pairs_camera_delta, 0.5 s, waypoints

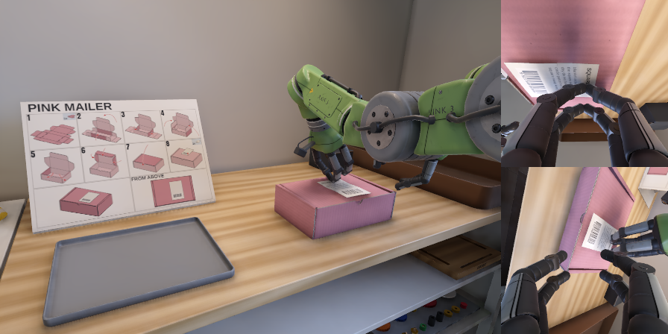R 326 12 731, -45 64 62, -62 -73 29, 49, tips 18 -33 146, 18 32 147, -18 32 147, -18 -32 146. L 227 18 830, 39 79 48, -44 -30 84, 0, tips 17 7 146, 18 -4 145, -18 -6 146, -18 5 146. Base. Camera 353, 3 -96 -29

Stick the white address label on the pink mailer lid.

R: position x=+82 y=-44 z=+46 rotation rx=-7.3 ry=-9.8 rz=-11.6 grip=+1 thumb thumb_x=+0 thumb_y=+0 thumb_z=+0 index index_x=+0 index_y=+1 index_z=+0 middle middle_x=+0 middle_y=+1 middle_z=+0 ring ring_x=+0 ring_y=-1 ring_z=+0 | L: position x=+17 y=+1 z=-30 rotation rx=-7.1 ry=-3.8 rz=+10.0 grip=+13 thumb thumb_x=+1 thumb_y=+9 thumb_z=+1 index index_x=+0 index_y=-12 index_z=+1 middle middle_x=+0 middle_y=-9 middle_z=+1 ring ring_x=+0 ring_y=+10 ring_z=+1 | base forward=+0 left=+0 turn_left=+0.0
